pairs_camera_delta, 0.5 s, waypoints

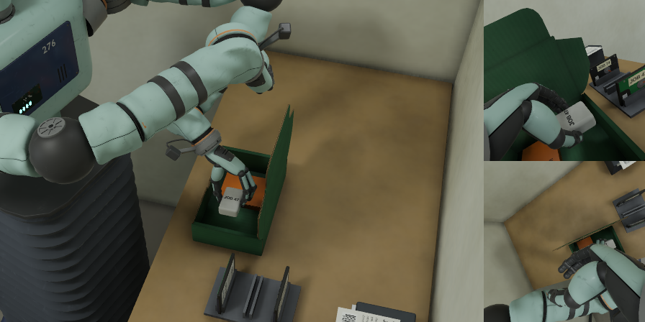R 38 -182 1223, 9 -56 82, 23 82 53, 30, tips 12 18 104, 17 61 105, 3 60 105. L -19 78 1416, 4 90 43, -96 -9 27, 35, tips 13 -14 104, 17 -61 105, 4 -62 105. Base. Camera 1211, 0 -66 -75

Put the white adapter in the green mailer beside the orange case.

R: position x=+0 y=+0 z=+0 rotation rx=-0.1 ry=+0.0 rz=+0.0 grip=+1 thumb thumb_x=+0 thumb_y=+0 thumb_z=+0 index index_x=+0 index_y=+0 index_z=+0 middle middle_x=+0 middle_y=+0 middle_z=+0 | L: position x=+1 y=+40 z=+46 rotation rx=+0.6 ry=-0.5 rz=+0.1 grip=-15 thumb thumb_x=+3 thumb_y=-20 thumb_z=-4 index index_x=+0 index_y=+12 index_z=-2 middle middle_x=+0 middle_y=+6 middle_z=-1 | base forward=+0 left=+0 turn_left=+0.0
